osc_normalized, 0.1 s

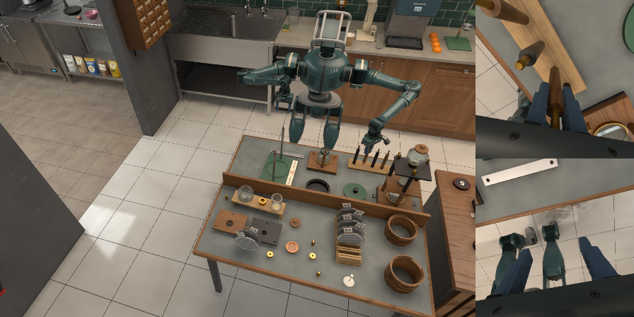R 310 -205 256, 1 0 -100, -1 -100 0, 65. L 435 341 137, 1 1 -100, 71 -71 0, 18. Base. Camera 1881 36 1480, -65 -24 -73, -29 95 -5

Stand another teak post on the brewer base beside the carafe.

[0.000, 0.000, 0.000, 0.000, 0.000, 0.000, -0.18, -0.035, -0.025, 0.133, 0.000, -0.002, -0.028, 1.00, 0.000, 0.000, 0.000]
